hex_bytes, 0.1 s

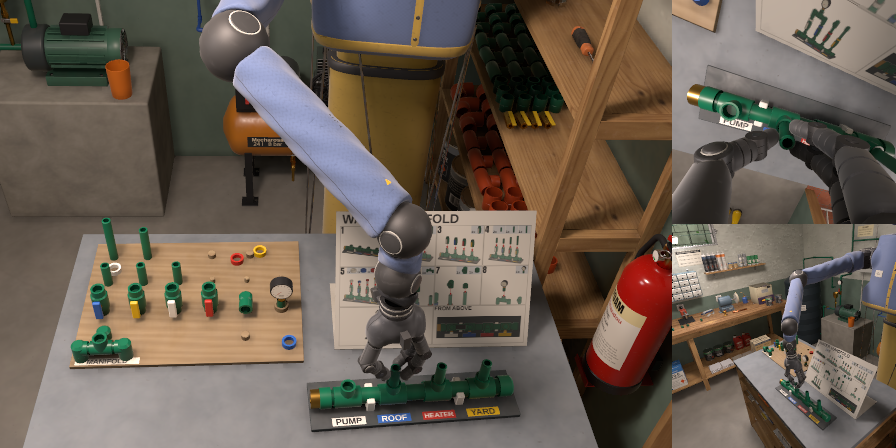R 166 1155 850, 7 100 1, 93 -7 36, 13, tips 0 -18 176, 15 16 177, -15 18 177. Base. Camera 2092, 3 68 73, 100 -5 0

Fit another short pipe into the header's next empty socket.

80E7FB780800800800C4D8007C7806800846806800839806800800800
